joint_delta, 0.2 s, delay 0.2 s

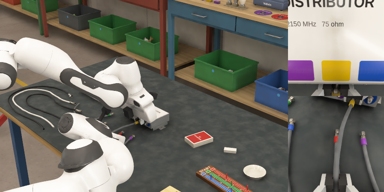R joints 162 -82 -106 97 -138 46 -103, 655 126 36, 69 40 -60, 50 -86 0, 6. L joints 28 50 -19 75 11 46 22, 818 177 38, 20 5 -98, 21 -98 0, 11. Camera 48 -1336 968, 42 80 -44, 88 -48 -3

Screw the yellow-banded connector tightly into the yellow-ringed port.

R498497502500495502500497 L575633388293368722580510
